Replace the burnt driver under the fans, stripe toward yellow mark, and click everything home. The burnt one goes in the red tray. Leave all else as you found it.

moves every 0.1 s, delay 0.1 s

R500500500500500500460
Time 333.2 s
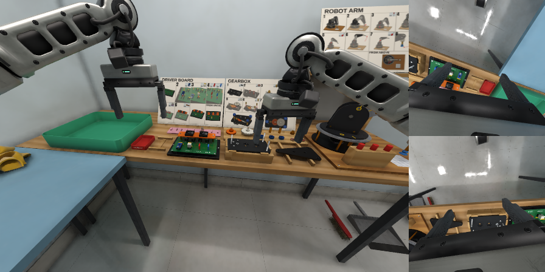C530 R554555332500600500400500497110e603531289 L459539339500600500400500497110e414513290

R494501499500502500500 L495502497
R483502496500506500500e494492503 L488505493e485499491
R469503493500512500500e489483505 L477510488e475494482
R457503491500520500500e483476507 L468515482500501500500e466492473
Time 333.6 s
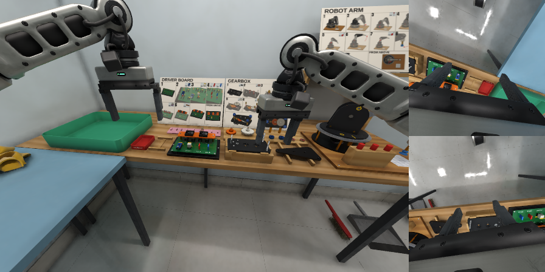C530 R547556330500600500400500507070e600528290 L454541336500600500400500497110e408512286

R449505489500527500500e476472509 L462518478e462499470
R447506489500532500500e471475510 L459519477e462508470
R448506489500535500500e467482512 L459519477
R447505489500537501500 L459518477
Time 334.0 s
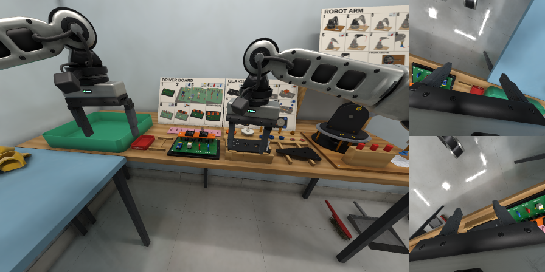C530 R525558326501600500413501549070e588518295 L437549326500600500400500498110e392514273

R447505488500538501500 L459518477499501500500
R447506488500538501500 L460518478
R447506489500537500500 L467516481
R447505489500536500500 L476511486
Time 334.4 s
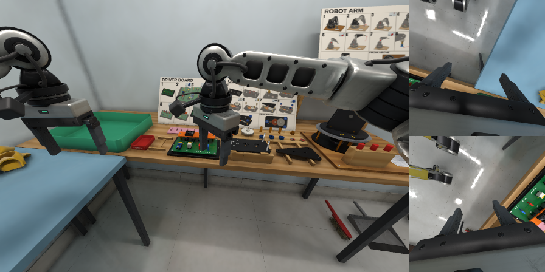C530 R502561321501600499452501588070e570514300 L421557317500600500400500499110e381522260

R448505489501533501500 L486506492
R449506489501529501500 L494502497
R455505490500522500500
R466503493500515500500 L500500500
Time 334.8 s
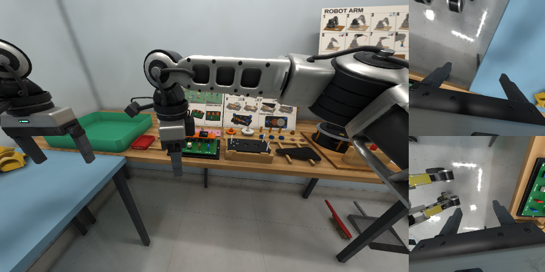C530 R481563316501600500493500600070e551513300 L417558315500600500400500499110e379524257

R480502496500508501500
hold
hold
R500500500
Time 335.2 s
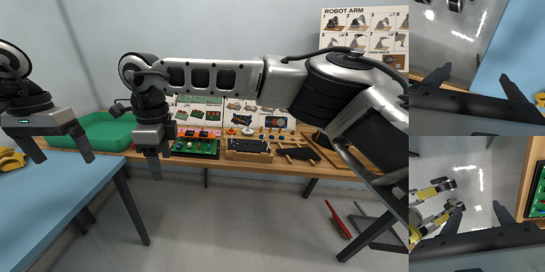C530 R475563315500600500500500600070e546513300 L417558315500600500400500499110e379524257

B503500499
B512500497
B524500493
L500501501500501500500 B536500490
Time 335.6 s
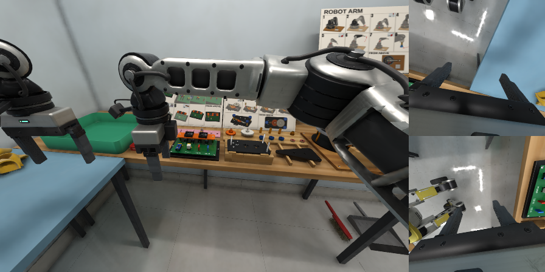C530 R475563315500600500499500600070e546513300 L417558315500600500400500499110e379524258

B546499487
L500500501500500500500 B554499485
B560499483
B564499482
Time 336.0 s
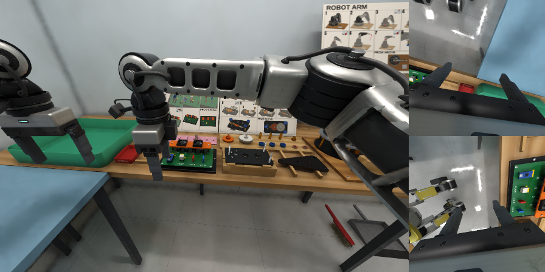C530 R475563315500600500499500600070e546513300 L417558315500600500400500500110e379524257

B566499481
B566499481
B564499482
B559499483
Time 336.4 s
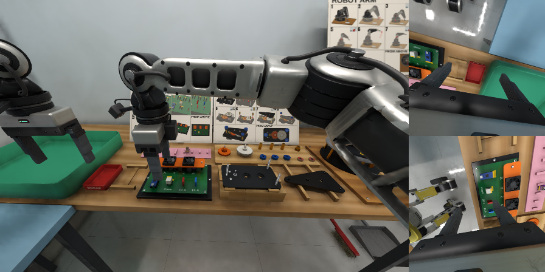C530 R475563315500600500499500600070e546513300 L417558315500600500400500500110e379524257

B552499485
B543499488
B533500491
B521500493
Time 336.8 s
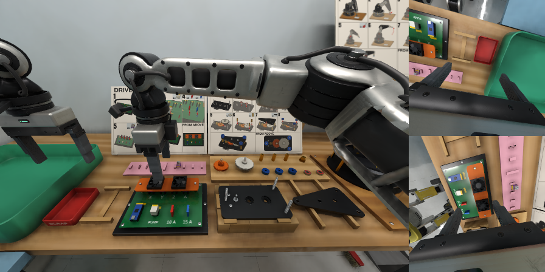C530 R475563315500600499499501600070e546513299 L417558315500600500400500500110e379524257

B510500497
hold
hold
hold
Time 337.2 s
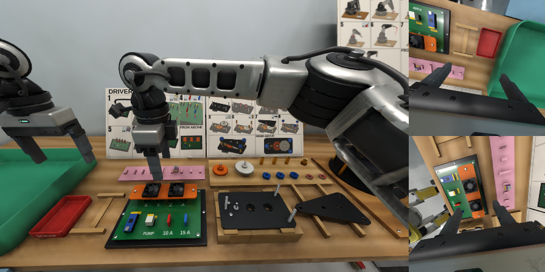C530 R475563315500600500499500600070e546513300 L417558315500600500400500500110e379524257

hold
R499508498
R498518495
R497532494
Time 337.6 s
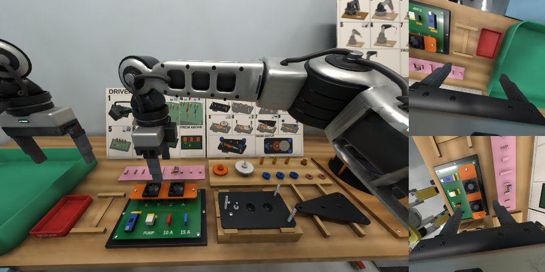C530 R475567314500600500499500600070e546514300 L417558315500600500400500500110e379524257

R497540494500499500500
R498538496
R500531499
R500522500
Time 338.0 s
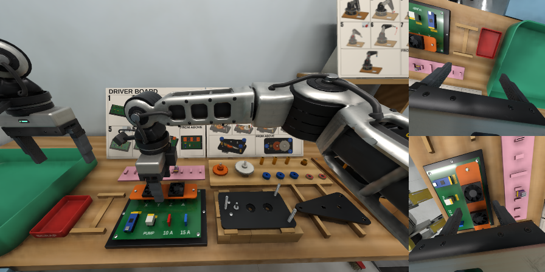C530 R474582313500600500499500600070e545522302 L417558315500600500400500500110e379524257

R500514500
R500506500
R500502500
hold
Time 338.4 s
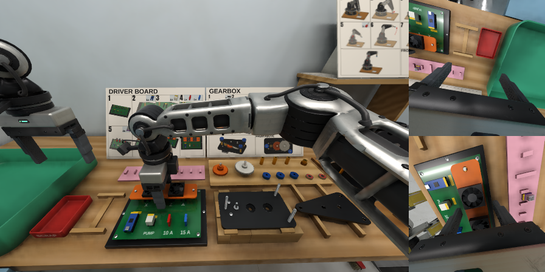C530 R474586313500600500499500600070e545523303 L417558315500600500400500500110e379524257

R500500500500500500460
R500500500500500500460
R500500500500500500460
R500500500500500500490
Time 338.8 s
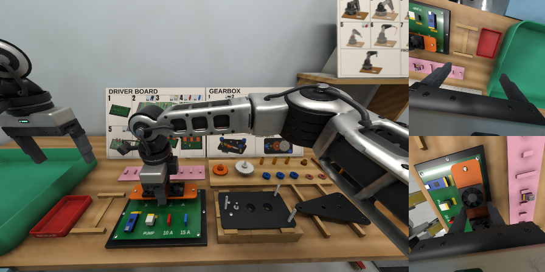C530 R474586313500600500499500600045e545524303 L417558315500600500400500500110e379524257

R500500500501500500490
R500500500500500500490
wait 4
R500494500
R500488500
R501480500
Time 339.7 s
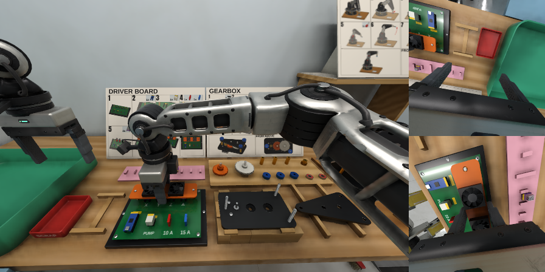C530 R474584313500600500499500600045e545522303 L417558315500600500400500500110e379524257

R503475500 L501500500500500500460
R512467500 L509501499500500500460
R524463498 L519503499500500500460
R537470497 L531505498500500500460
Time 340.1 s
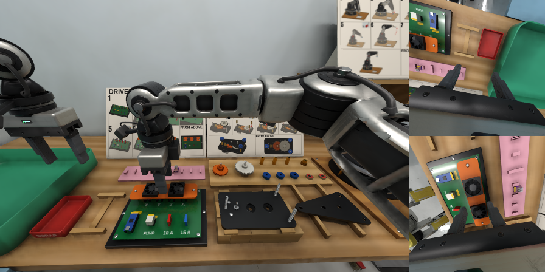C530 R479571312500600500499500600035e551516301 L421559315500600500400500500058e380524259

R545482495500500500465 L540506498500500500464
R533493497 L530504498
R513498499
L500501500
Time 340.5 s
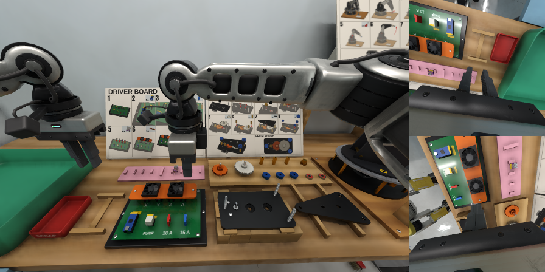C530 R492566311499600500499500600000e564513301 L432560314500600500400500500022e383522264

hold
hold
R490501501500500500540 L500500500
R478503502500500500540
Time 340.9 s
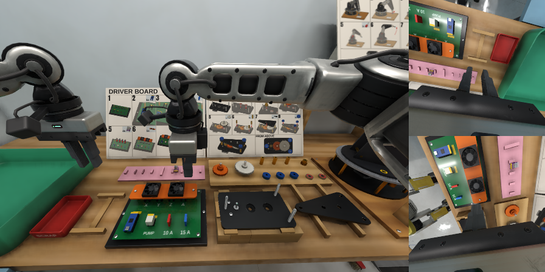C530 R491566311499600500499500600006e562514301 L432560314500600500400500500022e383522264

R466509503500500500540
R460515503500500500533
R468518502
R481518501
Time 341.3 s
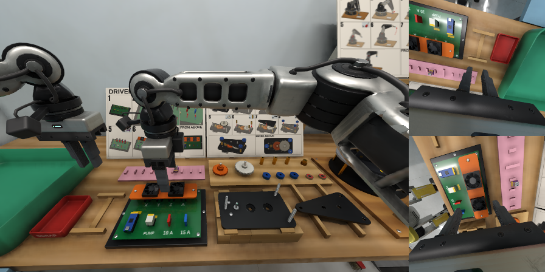C530 R476571312500600500498500600070e548517301 L432561314500600500400500499022e383522264

R493512501
hold
hold
hold
R500507500
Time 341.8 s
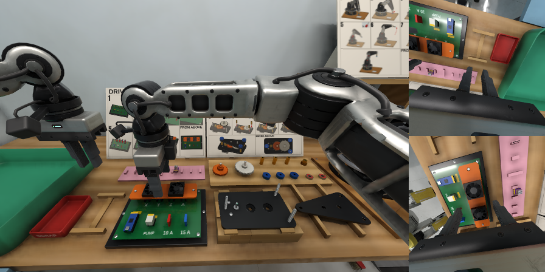C530 R474574313500600500498500600070e546518302 L432561314500600500400500500022e383522264

R500515500
R500521500
R499522500
R500518500
